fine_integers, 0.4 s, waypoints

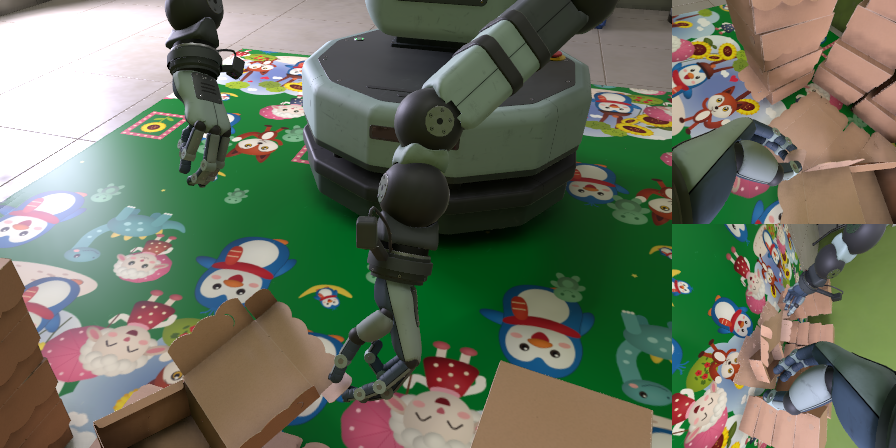R 521 -224 247, 34 -30 -89, 57 82 -6, 22, tips 13 22 105, 20 56 105, 5 57 105, -8 34 55. L 685 29 133, 48 -62 -62, -27 -78 56, 8, tips 13 -29 104, 20 -49 106, 5 -50 106, -9 -34 56. Camera 1069 148 590, -79 -27 -55, -32 95 0
52078,-22414,24717,7911,25798,-2700,2208,1270,2191,10475,1962,5643,10536,492,5674,10510,-847,3388,5508,68494,2922,13350,23567,-1192,7446,809,1273,-2886,10449,2030,-4918,10565,523,-4993,10555,-864,-3364,5552

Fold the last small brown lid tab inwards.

52097,-22467,24679,7737,25835,-2668,2226,1299,2174,10472,1964,5578,10539,489,5681,10507,-844,3388,5518,68607,2526,13443,23718,-1590,7700,0,1279,-3615,10454,2035,-4135,10571,523,-4226,10559,-863,-3363,5562
